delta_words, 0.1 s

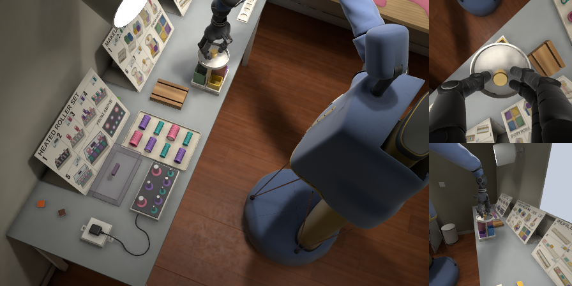R 148 1459 1187, 0 100 0, -89 0 -46, 38, tips 0 -32 176, 15 28 178, -15 30 178. Base. Camera 1680, 9 89 45, 99 -10 0

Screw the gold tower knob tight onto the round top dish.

R away 1 ccw 25 close 1t500500500i500500501m500500501 B500500500
